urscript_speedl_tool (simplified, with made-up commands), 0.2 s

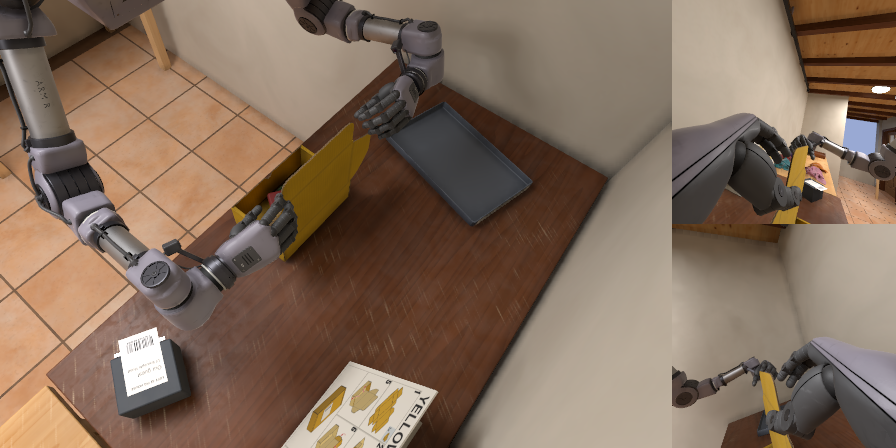R -93 683 412, 22 35 91, 82 -57 2, 40, tips 15 19 125, 23 75 126, 5 74 125, -13 74 122, -34 75 109. L 89 684 643, -84 37 -41, -15 56 81, 40, tips 15 -19 125, 23 -74 125, 5 -74 125, -13 -75 122, -34 -75 110. Base. Camera 1769, 4 87 48, 100 -5 0

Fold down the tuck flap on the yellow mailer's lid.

right: speedl(in_tool([-0.002, 0.008, 0.003, 0.00, 0.00, 0.00]), a=5)
right: rq_move(149)
right: set_thumb([0.000, 0.000, 0.000])
right: set_index([0.000, 0.000, 0.000])
right: set_middle([0.000, 0.000, 0.000])
right: set_ring([0.000, 0.000, 0.000])
right: set_little([0.000, 0.000, 0.000])
left: speedl(in_tool([-0.003, -0.007, 0.002, 0.05, 0.00, 0.02]), a=5)
left: rq_move(150)
left: set_thumb([0.000, 0.000, 0.000])
left: set_index([0.000, 0.000, 0.000])
left: set_middle([0.000, 0.000, 0.000])
left: set_ring([0.000, 0.000, 0.000])
left: set_little([0.000, 0.000, 0.000])
set_base([0.000, 0.000, 0.00])
